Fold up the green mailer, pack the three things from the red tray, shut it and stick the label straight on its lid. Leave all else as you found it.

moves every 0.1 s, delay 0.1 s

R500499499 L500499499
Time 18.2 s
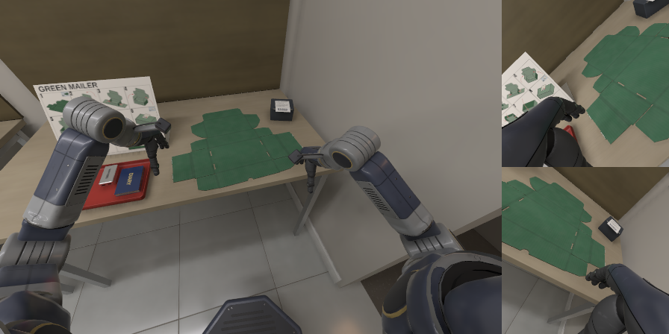C548 R544610342500600500489500599096t515488623i521606624m504606625r487607622l472604602e602603282 L430598349500600500511500401096t515512623i521394624m504394625r487393622l472396602e394595275 E494547

R500497499 L500497499
R500490499e500491500 L500490499e500491500
R500482499e500482500 L500482499e500482500
R500476499e500478501 L500476499e500478501
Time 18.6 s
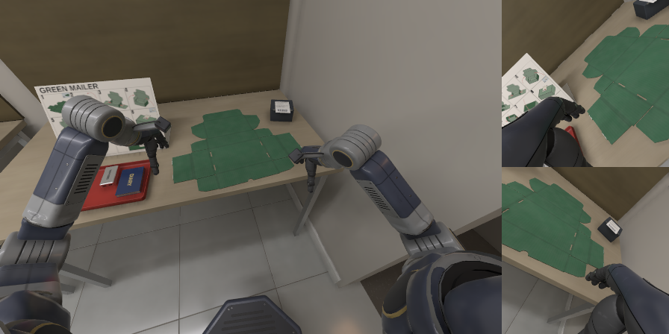C548 R544609342500600500489500599096t515488623i521606624m504606625r487607622l472604602e602603283 L430598349500600500511500401096t515512623i521394624m504394625r487393622l472396602e394595275 E494547

R500474498e500477504 L500474498e500477503
R500478499e500479502 L500477499e500479502
R500481499e500481500 L500481499e500481500
R500481499e499481499 L500482499e501482500
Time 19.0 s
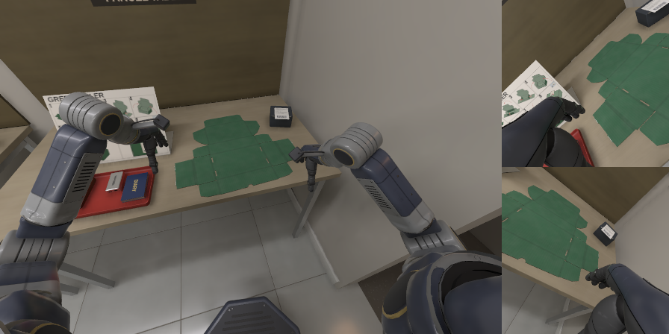C548 R544608342500600500489500599096t515488623i521606624m504606625r487607622l472604602e602602284 L430597349500600500511500401096t515512623i521394624m504394625r487393622l472396602e394594275 E494547

R500485499e499483497 L500485499e501483498
R500493499e499491496 L501492499e500490498
hold
hold
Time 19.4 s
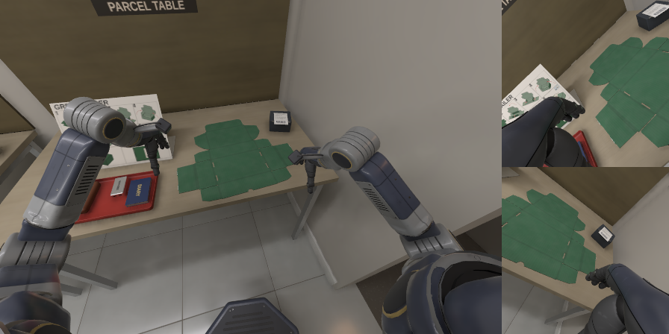C548 R544610342500600500489500599096t515488623i521606624m504606625r487607622l472604602e602604282 L430599349500600500511500401096t515512623i521394624m504394625r487393622l472396602e394595275 E494547

hold
hold
hold
B506498500
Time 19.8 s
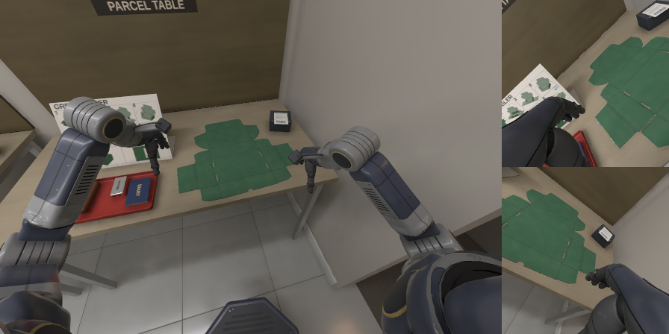C548 R544610342500600500489500599096t515488623i521606624m504606625r487607622l472604602e602604282 L430598349500600500511500401096t515512623i521394624m504394625r487393622l472396602e394595275 E494547

B518495499
B530491498
B539488498
B545486498
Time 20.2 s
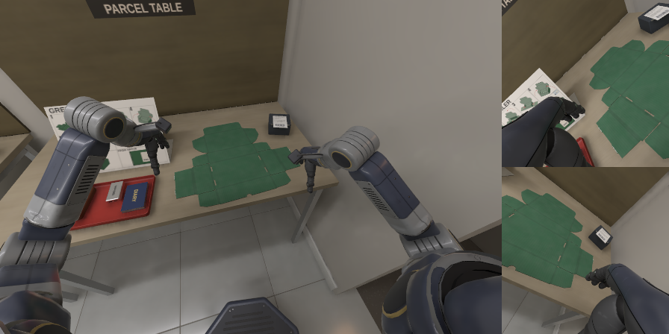C548 R544610342500600500489500599096t515488623i521606624m504606625r487607622l472604602e602604284 L430598350500600500511500401096t515512623i521394624m504394625r487393622l472396602e395595276 E494547

B546485498
B542487498
B534489499
B523493499
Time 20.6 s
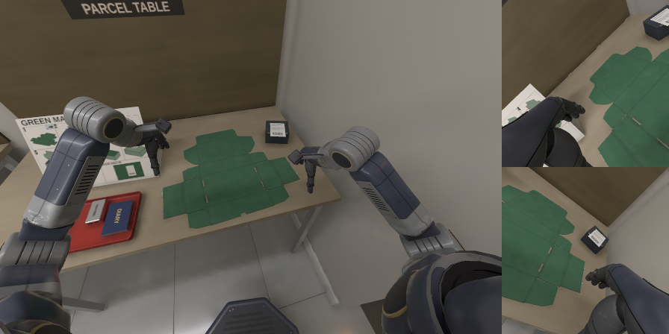C548 R544610341500600499489501599096t515488623i521606624m504606625r487607622l472604602e602603281 L430599348500600499511499401096t515512623i521394624m504394625r487393622l472396602e394595273 E494547

L498498495 B511497500
hold
hold
hold
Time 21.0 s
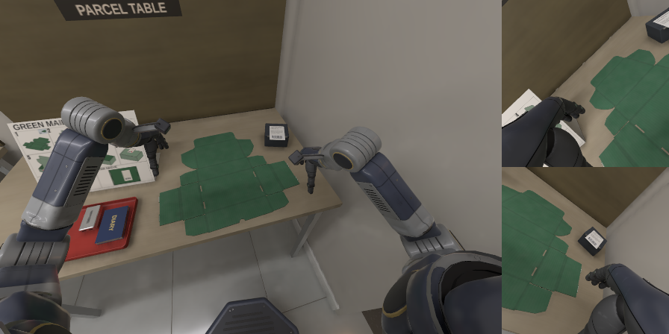C548 R544610341500600500489500599096t515488623i521606624m504606625r487607622l472604602e602604282 L430598348500600500511500401096t515512623i521394624m504394625r487393622l472396602e394595274 E494547

hold
hold
hold
hold
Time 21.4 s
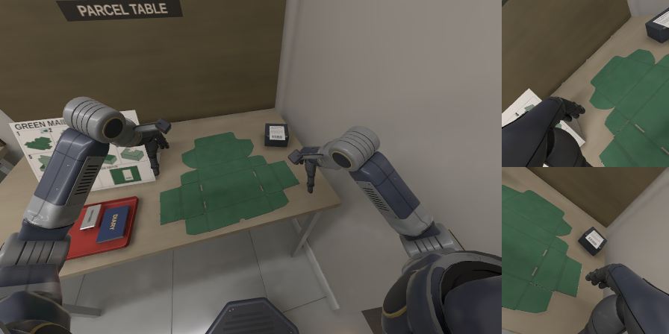C548 R544610342500600500489500599096t515488623i521606624m504606625r487607622l472604602e602604282 L430599349500600500511500401096t515512623i521394624m504394625r487393622l472396602e394595274 E494547

hold
hold
R493508523500500502500t500502501i500498501m500498500r500498500l500498501 L491524505496495499500t500498501i500502501m500502500r500503500l500502501
R486516547499499503500t500510501i500490501m500489500r500489500l500492504 L483548511492489498500t500490501i500510501m500511500r500511500l500508504
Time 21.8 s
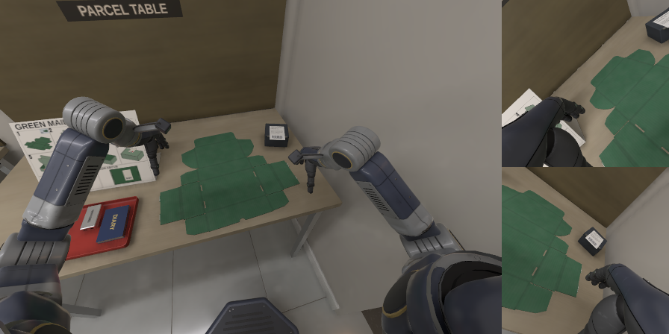C548 R542611346499600500489500599096t515488623i521605624m504606625r487606622l472604603e600604285 L429602350501600497514497401096t515512623i521395624m504394625r487394622l472396603e395597274 E494547

R483519556499498503500t500511501i500489501m500488500r500488500l500492504e484495524 L480557514491487498500t500489501i500511501m500512500r500512500l500508504
R483518557499498503500t500513500i500488500m500488500r500489500e484491525 L480554512491488498500t500487500i500512500m500512500r500512500
R484518555496494502500t500511500i500490500m500489500r500489500l501494503e481485530 L486539507494491499500t500489500i500510500m500511500r500511500l501506503
R484517554494489499500t500511501i500494501m500496500r500494500l501493503 L492521503497495500500t500489501i500506501m500504500r500506500l501507503
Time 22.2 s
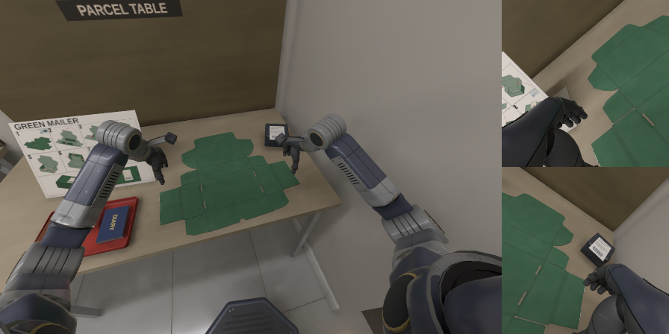C548 R535620370495600494483505598071t515504624i521589626m504590625r488591622l472595607e593599296 L421625354505599485531484406070t515496624i521411626m504410625r488410622l472405607e399603271 E494547

R484516552494488496500t500504500i500498500m500498500r500498500l500493502 L497508500499498500500t500496500i500502500m500502500l500507502
R485515547494490494500t500510500i500496500m500498500r500498500l500496501 Lt500490500i500504500m500502500r500501500l500504501
R488510535496493495500t500499499i500501499 L500500499t500501499i500499499
R492506522498495497500t500505500i500498500m500497500 L500499499t500495500i500502500m500503500
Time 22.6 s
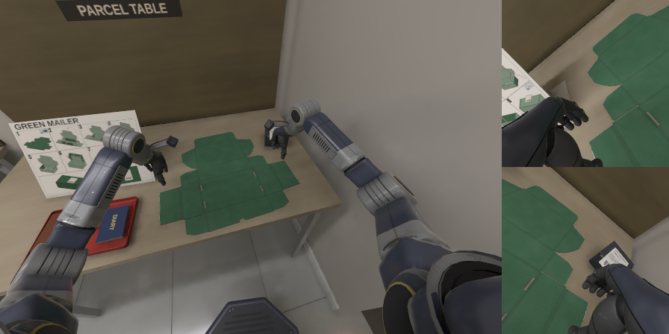C548 R529626390504599484469517594058t515513625i521585626m504587625r488587622l472588609e579589310 L420627354506599484533483407058t515487625i521415626m504413625r488413622l472412609e399604271 E494547

R497502510t500495500i500500499m500499500 Lt500505500i500500499m500501500r500501500
Ri500499500 Li500501500
R501499499501500500500
hold
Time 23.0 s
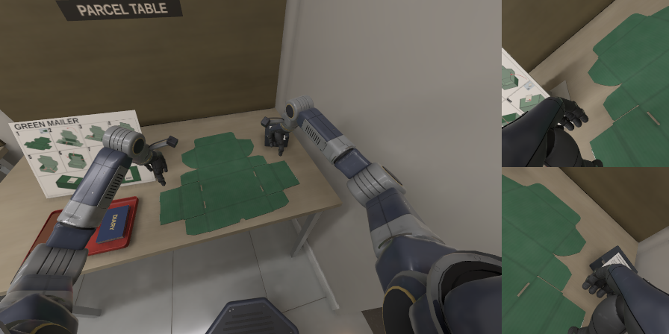C548 R528627393505598483467518593062t515509625i521585625m504586625r488586622l472588609e575587312 L420627355506599484533483407062t515491625i521415625m504414625r488414622l472412609e399604271 E494547

hold
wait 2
R501499498
hold
hold
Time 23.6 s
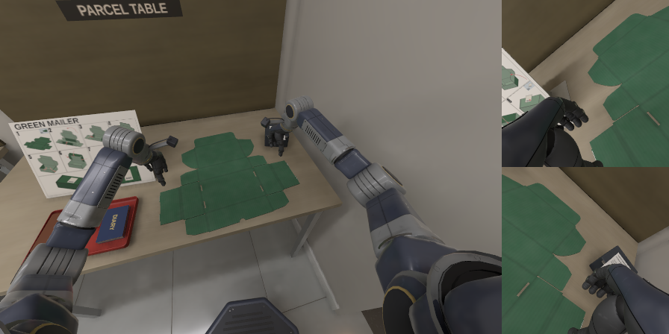C548 R528627393506598484467517593062t515508625i521585625m504586625r488586622l472588609e576587312 L420627355506599484533483407062t515492625i521415625m504414625r488414622l472412609e399604271 E494547

hold
hold
L501498499e510508503
Le519516505
Le522517505
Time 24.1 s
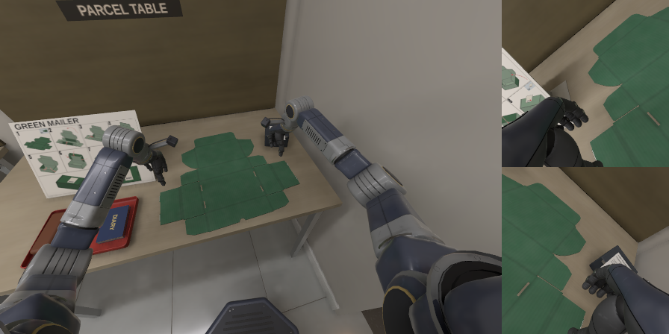C548 R528627393506598483467517593062t515508625i521585625m504586625r488586622l472588609e576587312 L420627355506599484533483407062t515492625i521415625m504414625r488414622l472412609e403607272 E494547

Le522515504
Le521513505
L500500498e517510504
Le509504503
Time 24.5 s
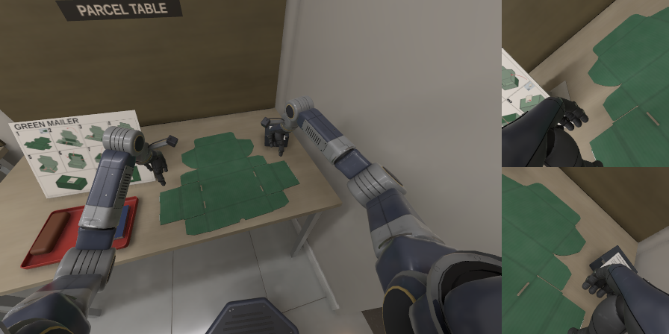C548 R528627392506598483467517593062t515508625i521585625m504586625r488586622l472588609e576587312 L420627354506599484533483407062t515492625i521415625m504414625r488414622l472412609e412613273 E494547

hold
hold
R500499499
Re494504500
Re488512499
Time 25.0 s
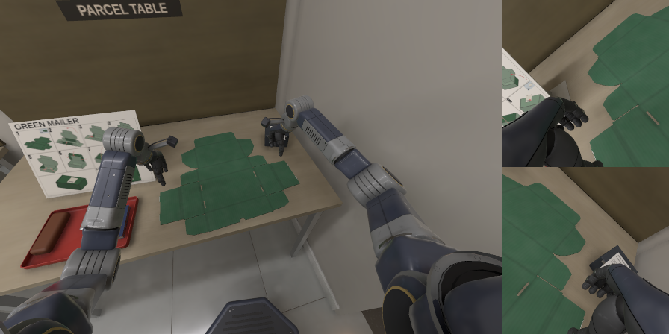C548 R528627393505598484467517593062t515508625i521585625m504586625r488586622l472588609e575588312 L420627354506599484533483407062t515492625i521415625m504414625r488414622l472412609e412614273 E494547

Re484516498
Re483515498
Re482513498
Re481512498
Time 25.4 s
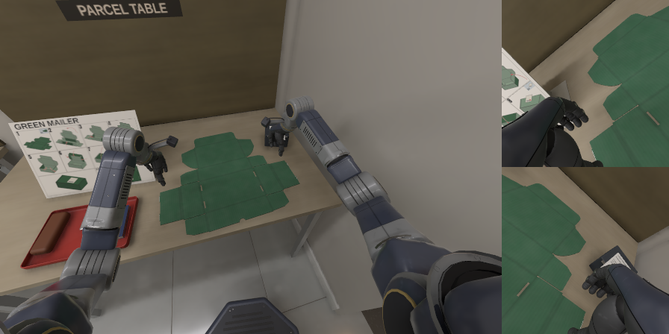C548 R528627393505598484467517593062t515508625i521585625m504586625r488586622l472588609e568595311 L420627354506599484533483407062t515492625i521415625m504414625r488414622l472412609e412614273 E494547

Re481511498
Re480510498
Re480508498
Re480506498
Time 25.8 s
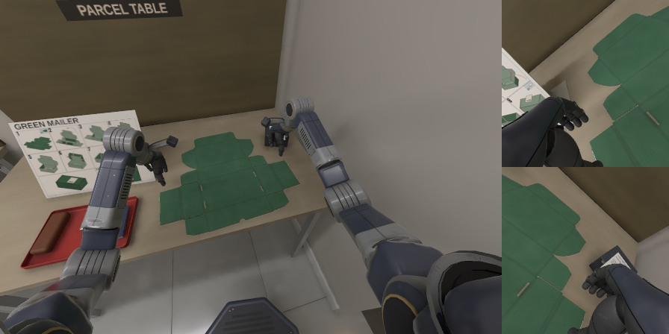C548 R528627393505598483467517593062t515508625i521585625m504586625r488586622l472588609e560600309 L420627354506599484533483407062t515492625i521415625m504414625r488414622l472412609e412614273 E494547

hold
hold
hold
R501513501 L501514501500499500500
